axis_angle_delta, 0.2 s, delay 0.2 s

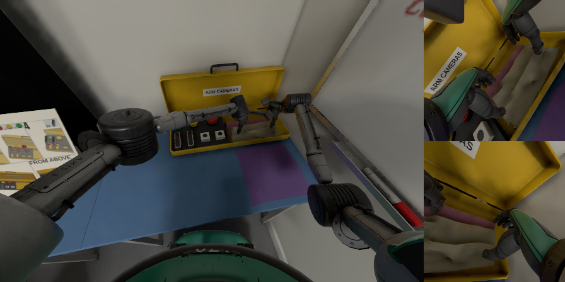R 648 -293 823, 3 0 -100, 99 -11 3, 73, tips 15 2 124, 21 91 125, 4 91 125, -13 91 121, -27 89 109. L 607 -138 823, 4 -1 -100, -96 28 -4, 68, tips 15 -5 125, 21 -88 126, 4 -88 125, -12 -89 122, -27 -88 110. Base. Head 0 46. Camera 124 0 1313, 62 0 -79, 0 -100 0

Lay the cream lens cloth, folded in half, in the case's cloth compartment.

right position: -0.5 -0.1 -0.5; rotation: 0.01 -1.00 0.08 0.3; gripper: 4.6; thumb: 0.0 1.5 0.0; index: 0.0 -1.6 0.0; middle: 0.0 -1.5 0.0; ring: 0.0 -1.6 0.0; little: 0.0 -1.0 0.0
left position: -0.4 0.2 -0.5; rotation: -0.22 -0.74 0.63 1.8; gripper: 4.4; thumb: 0.0 -1.3 0.0; index: 0.0 1.3 0.0; middle: 0.0 1.5 0.0; ring: 0.0 1.5 0.0; little: -0.1 0.9 -0.1
